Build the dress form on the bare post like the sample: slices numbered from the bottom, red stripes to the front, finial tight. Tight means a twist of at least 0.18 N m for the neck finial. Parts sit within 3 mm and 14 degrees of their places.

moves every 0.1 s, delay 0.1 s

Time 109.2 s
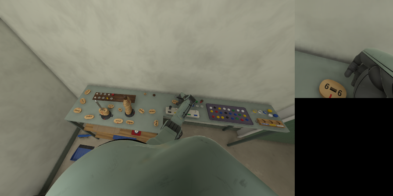C554 R579714397478597510541500591040t520515641i520597642m508553590r487548579e534641294 E460554

R495504500500501500500t500501498i500499498
R492509500t501504494i501497495
R492512501t500504500i500497500m500500499r500500499
R493513501t501500498i500500498m500499500r500500501
R496512500t500500499i500499500
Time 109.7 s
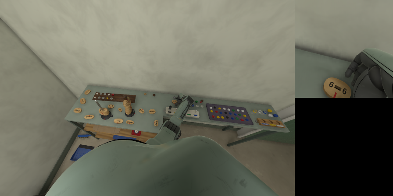C554 R577718397478597510542500591035t520519638i520594640m508553589r487548579e532642294 E460554

R500511499t500503498i500496498m500500499r500500499
R501506500t500501497i500499497m500501500r500500499
Rt500502500i500499500
Rt499504499i500497499m500500497r500501497
R500503500t500506499i501496499r500500496
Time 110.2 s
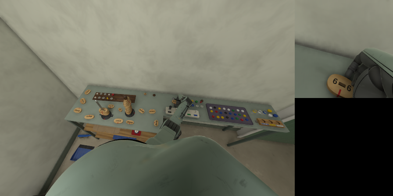C554 R576721397478597510542500591034t521519635i521591637m508553589r487548579e533641295 E460554

Rm500500496
R499505500i500498499m500500496r500500497
R499506500t500502499m500500496r500500497
R498507500i500499499m500500496r500500497
R498508500m500500496r500501497
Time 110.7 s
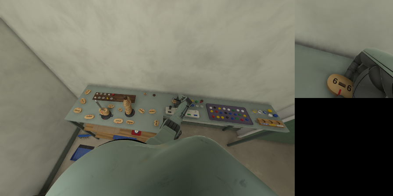C554 R577722398478597511542500591027t522524633i521588635m508553582r487549573e533641296 E460554

Rt499502499i500499499m500500496r500501497
R498507499i500499499m500500497r500501497
Rt499503499i500498499m500501497
R498505499t500503499i500498499r500501498
hold
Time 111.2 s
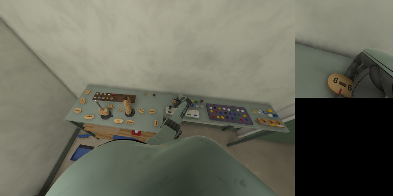C554 R576722398478597511542499591026t522525631i522588633m508554577r487550569e533640296 E460554

R498502499
R497494499
R494484501t500502499i500498499r500501500
R483473505
R469468509
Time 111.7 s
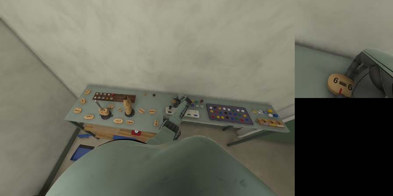C554 R574718397478597510542500591026t521526631i522588633m508554576r487551568e529644293 E460554

R458466511500499500500t501504497i501496496
R452465512i501496497
R450464510500498500500t501506498i501494498
R449464508
R448465506499498501500
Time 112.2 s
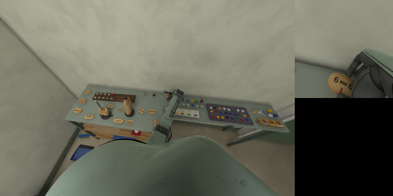C554 R550699403479597511541499591025t522526629i522587631m508554576r487552568e516651289 E460554

R447465504499497501500
R447466500
R448466497500498501500
R448466494500497501500
R447467491499496501500
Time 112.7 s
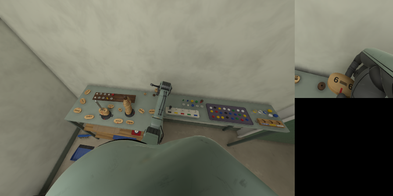C554 R522680403478597510538499593025t522526629i522587631m508554576r487552568e505654288 E460554

R447468488499496501500
R447468486499496501500
R447469484499496500500
R447470482499496500500
R447472481500496501500
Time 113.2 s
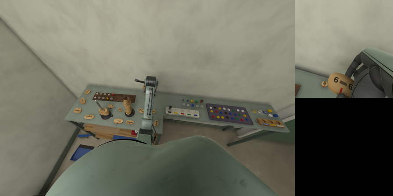C554 R493662395478597508532499595025t522526629i522587631m508554576r487552568e495655288 E460554

R448473480499495501500
R447474480499495501500
R446475480499495500500
R444479479499495500500
R442484479499495501500
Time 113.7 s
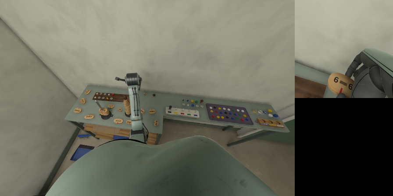C554 R464648383477597506525499597025t522526629i522587631m508554576r487552568e483654289 E460554

R442490478499496501500
R442496478500496500500
R442502478500496500500
R442507478499497500500
R442511478499497501500
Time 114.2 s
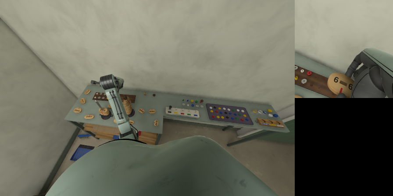C554 R432646371477597505518499598025t522526629i522587631m508554576r487552568e469654284 E460554

R444514479500497501500
R447516480
R452516481500498501500
R464513486
R478509491
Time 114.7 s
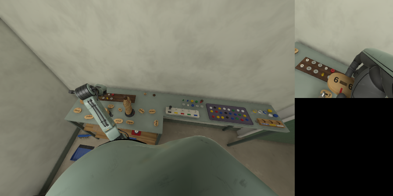C554 R404654360476597503514500599025t522526629i522587631m508554576r487552568e460654277 E460554

R490504496
hold
hold
hold
hold
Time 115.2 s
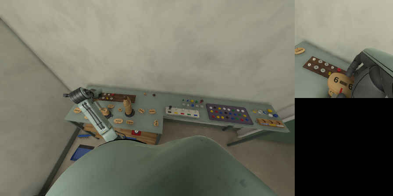C554 R400655358476597503514500599025t522526629i522587631m508554576r487552568e459654276 E460554

R499503500500501500500
R498507500500502500500
R498508500
R499506499
R500504498
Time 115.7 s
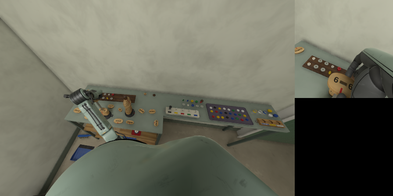C554 R399658358476597504516500599025t522526629i522587631m508554576r487552568e460655275 E460554

R500503497
R500504498
R501506499
R502508499
R502508499
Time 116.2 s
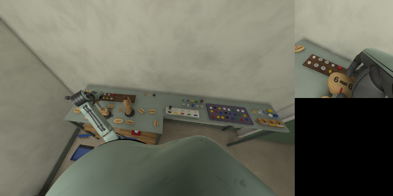C554 R399661357476597504515500599025t522527629i522587631m508554576r487552568e461656273 E460554

R501507501
R501505503
R501506502
R500509501
R500517500500500501500
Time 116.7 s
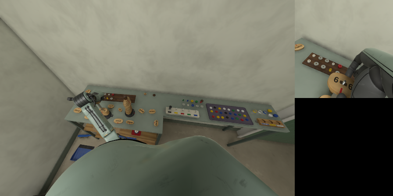C554 R400665358476597504515500599025t522526629i522587631m508554576r487552568e463657272 E460554

R500526499501500503500
R500536499501500503500
R500543499
R500546500500500501500
R501545500
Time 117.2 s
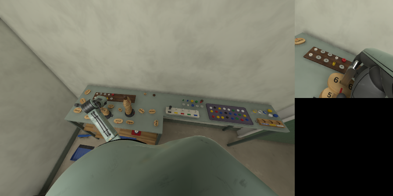C554 R400685357473596504515500599025t522526629i522587631m508554576r487552568e469661265 E460554

R501535500
R500523500
R500515500
R500511499
R500506499
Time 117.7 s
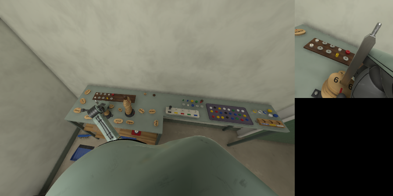C554 R400698357472596504515500599025t522526629i522587631m508554576r487552568e472662262 E460554

R500502500
hold
hold
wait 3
Rt501505499i500496499
Rt500502500i500499500
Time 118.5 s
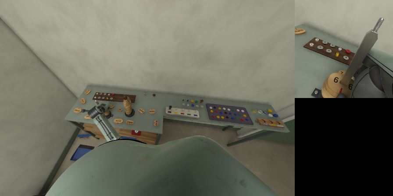C554 R400698358472596505515500599025t522526629i522587631m508554576r487552568e472662262 E460554

R500500500t500499500i500501500
R501497500
R503491500t500499500i500501500
R505485500t500499500i500501500
R504483499t498497502i499503501
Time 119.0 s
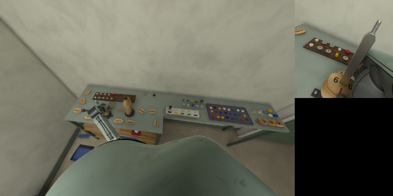C554 R401696357472596504515500599027t522525629i522588631m508554576r487552568e472662262 E460554

R501485499t498493507i498506507m500499504r500499503
R499491500t498494508i498506508m500499508r500497507
Rt497497505m500498509r500497508
Rt500499502m500500507r500499507
Rm500500505r500500505
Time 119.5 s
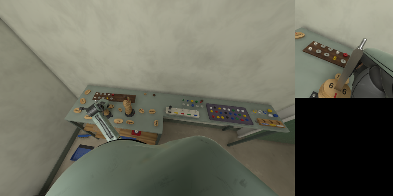C554 R401691357472596504515500599037t519518637i520595639m508552585r487548575e472662263 E460554

R501500500t499500500
Rt499497503i500503504m500500502
Rt501489508i499513509
Rt499479510i499523509
Rt498476506i500523504m500500501r500500501
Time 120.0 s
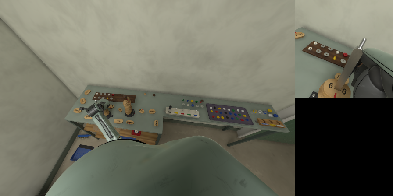C554 R401691357472596504515500599050t520510644i519606646m508552589r487549579e472662263 E460554

Rt498482502
Rt503492500i501506500
Rt502496500
hold
R501499500t499505501i500498501
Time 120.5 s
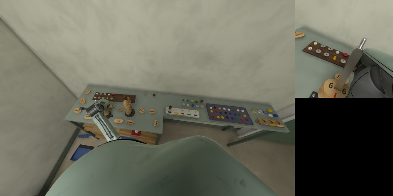C554 R401691357472596504515500599082t520487648i520625648m508552590r487549580e472662263 E460554

R505493503500498500500t500510501i500496501
R511486506500495500500t500512501i500493501
R519477510500491499500t500510500i500491501
R525470514500487498500t500510500i500490500
R529464516500485498500t500504500i500490500
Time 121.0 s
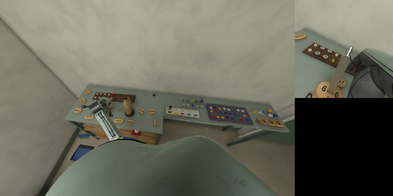C554 R407683360473596502505500600062t520502649i520615650m508552590r487549580e474662266 E460554

R531461517500484499500t500504500i500496500
R532461517500484499500t499500500
R532462517500485498500t500504500i500497500m500500499r500500499
R529464516500486498500t500500499i500499500m500501500r500499500
R525468514500487498500t501500500i500499500m500501500r500499500
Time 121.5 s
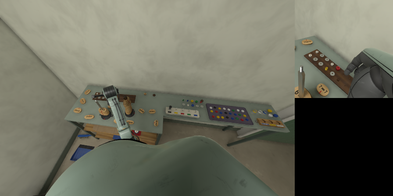C554 R424662369476597495476500597053t519507649i520607650m508552589r487549579e477657281 E460554

R519477510500490498500t500499500i500499500m500500501r500500501
R512486506500494499500r500501500
R505493502500497500500
hold
R500500500m500500499
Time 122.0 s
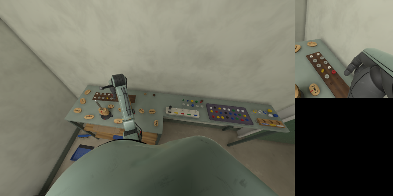C554 R432653373479597492463500593054t520506649i520606650m508553590r487549580e479654288 E460554

hold
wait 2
B500500502
B500500508
B500500516
B500500526
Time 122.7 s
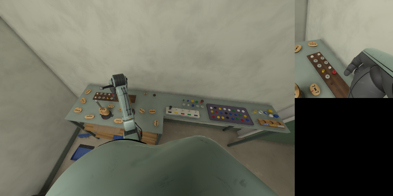C554 R432653373479597492463500593054t520506649i520606650m508553589r487549580e478654288 E460554

R498500500 B500500534
B500500541
R499499499 B500500547
B500500553
B500500558
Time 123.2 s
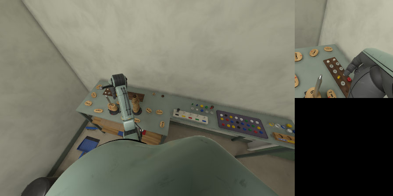C554 R432653373479597492463500593054t520506649i520606650m508553589r487549580e477653287 E460554

B500500562
B500500564
R499500500 B500500565
B500500565
B500500564
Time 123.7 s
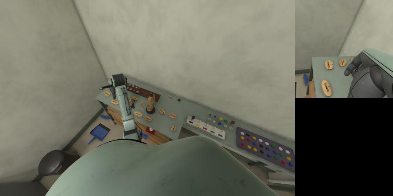C554 R431653373479597492463500593054t520506649i520606650m508553589r487549580e477653287 E460554

B500500562
B500500558
B500500553
R501500500 B500500548
B500500542
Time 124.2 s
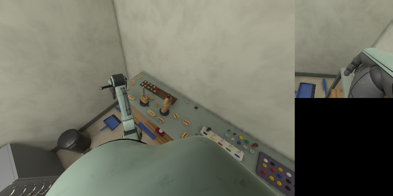C554 R431653373479597492463500593054t520506649i520606650m508553589r487549580e477653288 E460554

R501500500 B500500534
B500500525
B500500517
R502500501 B500500509
B502500503
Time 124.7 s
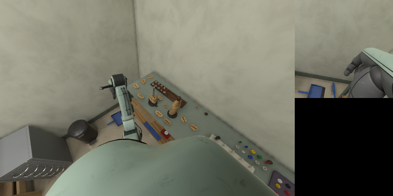C554 R432653373479597492463500593054t520506649i520606650m508553589r487549580e479654288 E460554

B508500500
B515500499
B522500499
B530500499
B537500500
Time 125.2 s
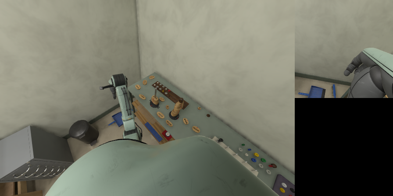C554 R432653373479597492463499593054t520506649i520606650m508553589r487549580e477654290 E460554

B542500500
B547500500
B552500500
B556500500
B559500500
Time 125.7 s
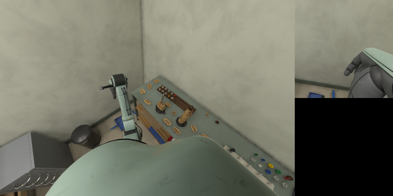C554 R432653373479597492463500593054t520506649i520606650m508553589r487549580e476654291 E460554

B561500500
B563500500
B563500500
B562500500
B561500500
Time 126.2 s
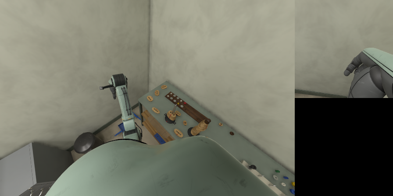C554 R432653373479597492463500593054t520506649i520606650m508553589r487549580e477653291 E460554

B558500500
B555500500
B551500500
B546500499
B540500499
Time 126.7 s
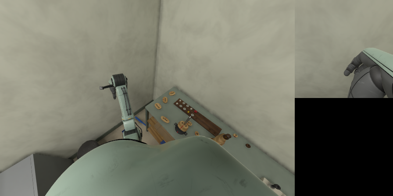C554 R432654373479597492463500593054t520506649i520606650m508553589r487549580e477653290 E460554

B534500500
B527500500
B520500500
B513500500
hold
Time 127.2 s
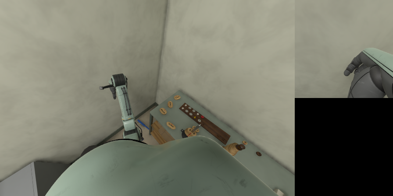C554 R432654373479597492463500593054t520506649i520606650m508553589r487549580e479653288 E460554

B501500496
B499500488
B500500479
B500500470
B500500462
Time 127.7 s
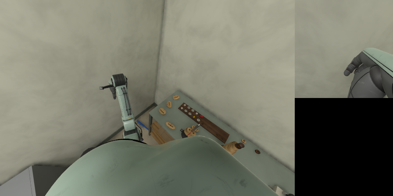C554 R432653373479597492463500593054t520506649i520606650m508553589r487549580e479654289 E460554

R501500501 B500500454
R502499500 B500500448
B500500443
B500500440
R500500500 B500500437
